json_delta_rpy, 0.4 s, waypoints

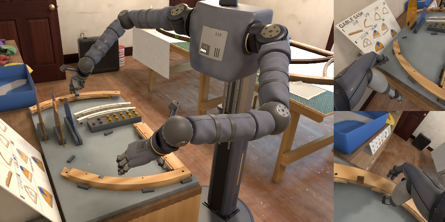R 420 -632 53, 17 -4 -98, -23 -97 0, 55, tips 15 12 124, 24 81 125, 7 82 125, -10 40 66, -22 39 59. L 611 197 194, -30 -22 -93, -66 75 4, 96, tips 15 12 123, 21 -106 124, 4 -106 125, -13 -107 122, -28 -104 102. Base. Camera 1056 768 761, -60 -65 -47, -75 66 3

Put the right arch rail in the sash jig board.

{"right": {"position": {"x": -0.9, "y": -0.1, "z": -10.6}, "rotation": {"roll": -0.1, "pitch": 0.0, "yaw": 0.0}, "thumb": {"thumb_x": 0.2, "thumb_y": -0.1, "thumb_z": 0.0}, "middle": {"middle_x": 0.0, "middle_y": 0.1, "middle_z": 0.0}, "ring": {"ring_x": -0.2, "ring_y": -0.1, "ring_z": 0.7}, "little": {"little_x": 0.3, "little_y": 0.0, "little_z": -0.2}}, "left": {"position": {"x": -0.1, "y": 0.2, "z": 0.0}}}
